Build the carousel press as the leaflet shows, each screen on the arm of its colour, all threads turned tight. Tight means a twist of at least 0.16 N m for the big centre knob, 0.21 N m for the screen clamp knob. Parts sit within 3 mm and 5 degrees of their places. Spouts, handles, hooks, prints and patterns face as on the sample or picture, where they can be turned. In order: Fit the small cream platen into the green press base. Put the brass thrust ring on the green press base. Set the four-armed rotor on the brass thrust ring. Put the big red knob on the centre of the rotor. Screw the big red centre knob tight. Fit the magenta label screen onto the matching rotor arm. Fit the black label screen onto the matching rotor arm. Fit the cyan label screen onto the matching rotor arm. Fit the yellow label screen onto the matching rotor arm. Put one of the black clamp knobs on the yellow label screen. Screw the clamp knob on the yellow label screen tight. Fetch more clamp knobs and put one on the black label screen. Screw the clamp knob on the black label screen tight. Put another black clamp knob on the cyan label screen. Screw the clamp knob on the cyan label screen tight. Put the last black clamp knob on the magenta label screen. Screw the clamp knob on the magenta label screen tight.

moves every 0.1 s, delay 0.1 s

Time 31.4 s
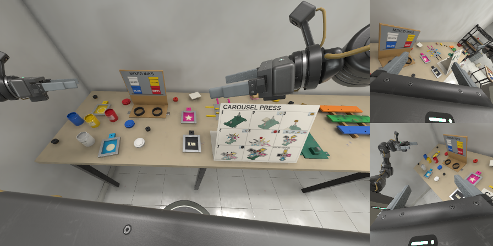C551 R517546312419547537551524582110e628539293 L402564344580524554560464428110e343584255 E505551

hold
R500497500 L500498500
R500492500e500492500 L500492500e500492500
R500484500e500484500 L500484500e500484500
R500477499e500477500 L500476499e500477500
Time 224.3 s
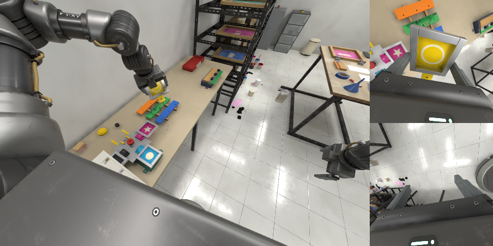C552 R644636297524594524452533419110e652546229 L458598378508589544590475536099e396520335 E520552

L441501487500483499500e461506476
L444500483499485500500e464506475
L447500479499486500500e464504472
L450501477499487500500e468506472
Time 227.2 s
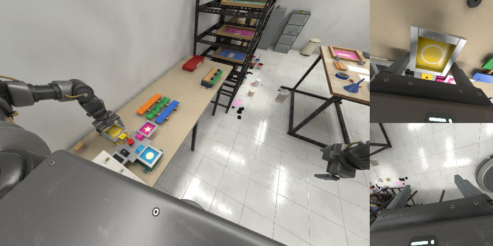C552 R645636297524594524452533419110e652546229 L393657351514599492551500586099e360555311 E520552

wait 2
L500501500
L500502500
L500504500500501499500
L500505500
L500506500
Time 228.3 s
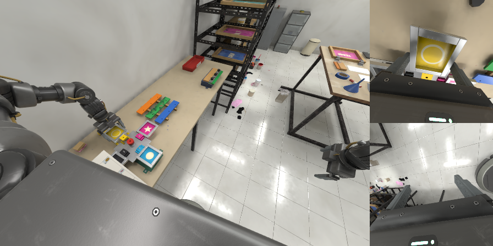C552 R645636297524594524452533419110e652546229 L393660351515599491552500586099e361556312 E520552

hold
hold
L500503500
L500507500
L500511500
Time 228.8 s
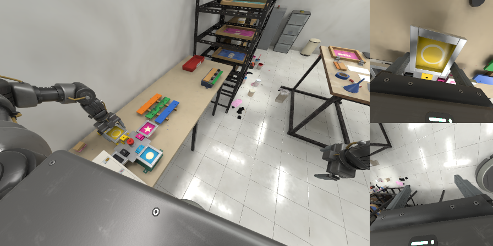C552 R645636297524594524452533419110e652546229 L393662351515599491552500586099e361556313 E520552

L500512500
L500509500
L500506499
L500503500
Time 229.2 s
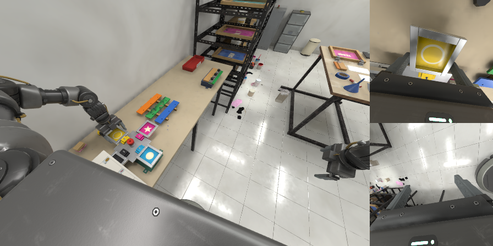C552 R645636297524594524452533419110e652546229 L393666351515599491552500586099e362558314 E520552

hold
hold
hold
L500501500501500500511
hold
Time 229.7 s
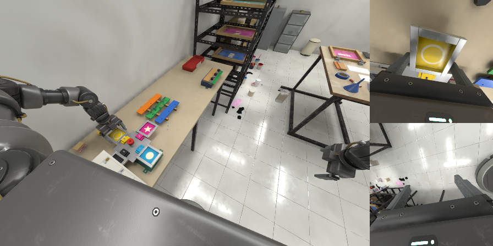C552 R645636297524594524452533419110e652546229 L393666351515598491552500586099e362558314 E520552

hold
L500501499500500501500
L500499500
L500496500
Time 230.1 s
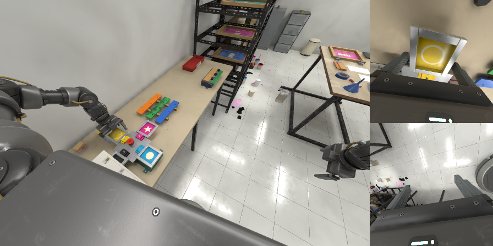C552 R645636297524594524452533419110e652546229 L393666351515599491552500586110e362558314 E520552

L500491500
L499485500500498500500
L499480502499496500460
L498479504498490501460
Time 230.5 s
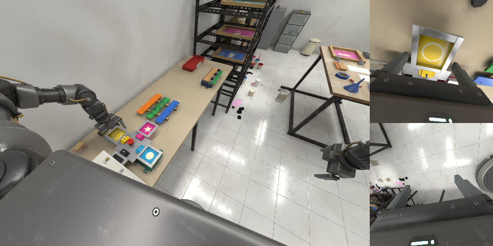C552 R645636297524594524452533419110e652546229 L393662351515599492550500587110e361557313 E520552

L497481507498483502460
L494485510497475503460
L492488512496470504460
L492490513496467505500
